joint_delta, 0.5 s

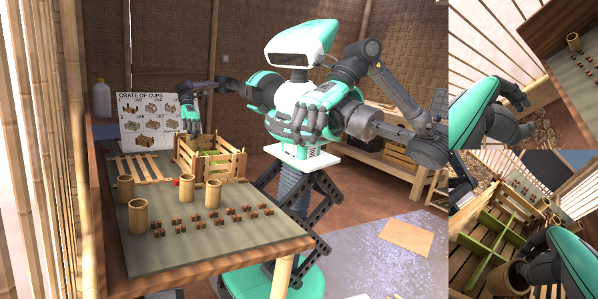R joints 86 86 -79 121 120 -68 -56, 376 -239 152, 0 1 -100, 8 100 1, 0, tips 16 44 123, 21 57 123, 3 55 126, -10 40 66, -21 39 60. L joints -22 80 70 120 89 -95 21, 385 406 335, 0 0 -100, -100 1 0, 24, tips 15 -27 125, 23 -67 125, 6 -66 125, -10 -40 66, -21 -39 59. Torso joints 241. Base. Camera 870 859 512, -48 -81 -32, -87 49 8

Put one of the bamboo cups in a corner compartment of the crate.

R455496475495474550468500t502517492i499492497m501496499r500501500l500501500 L500500500500500500500499t500500500i500501500r500500500l500500500 B500500500
